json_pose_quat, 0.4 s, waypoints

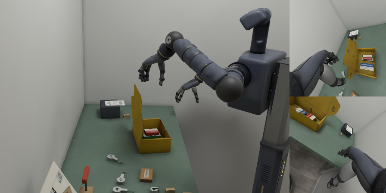R 431 -44 965, 0 0 -100, 77 64 0, 96, tips 15 -12 123, 21 102 125, 4 106 126, -12 106 121, -28 102 103. L 326 448 1226, 0 0 -100, -100 1 0, 63, tips 15 -8 124, 21 -85 126, 4 -86 125, -13 -87 122, -28 -89 109. Base. Camera -512 1587 1678, 57 -74 -35, -78 -62 4
{"right": {"position": [0.431, -0.044, 0.965], "rotation": [0.001, -0.424, -0.906, 0.000], "gripper": 0.096, "thumb": [0.015, -0.012, 0.123], "index": [0.021, 0.102, 0.125], "middle": [0.004, 0.106, 0.126], "ring": [-0.012, 0.106, 0.121], "little": [-0.028, 0.102, 0.103]}, "left": {"position": [0.326, 0.448, 1.226], "rotation": [0.002, -0.702, 0.712, -0.001], "gripper": 0.063, "thumb": [0.015, -0.008, 0.124], "index": [0.021, -0.085, 0.126], "middle": [0.004, -0.086, 0.125], "ring": [-0.013, -0.087, 0.122], "little": [-0.028, -0.089, 0.109]}, "base": [0.000, 0.000, 0.000]}

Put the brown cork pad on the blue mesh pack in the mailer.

{"right": {"position": [0.432, -0.044, 0.965], "index": [0.021, 0.106, 0.124], "ring": [-0.012, 0.107, 0.121]}, "left": {"position": [0.283, 0.513, 1.186], "rotation": [0.005, -0.801, 0.598, 0.000], "ring": [-0.012, -0.087, 0.122]}}
